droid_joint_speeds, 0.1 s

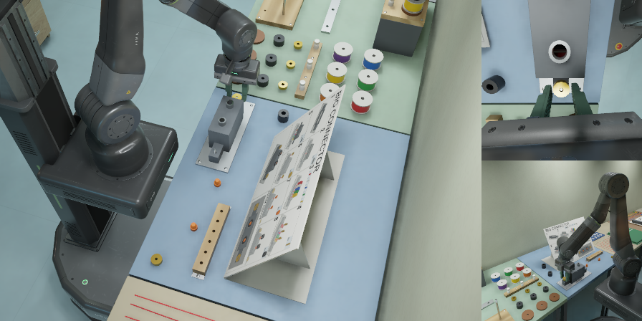R joints -56 26 114 -2 42 144, 304 239 56, 0 -4 -100, -100 -7 0, 30. Torso joints 378. Base. Camera 604 -684 1188, -17 53 -83, 95 30 0

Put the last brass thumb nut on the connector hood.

[0.01, -0.14, -0.03, 0.05, 0.15, -0.01, 0.72, 0.001, 0.000, 0.000, 0.00]
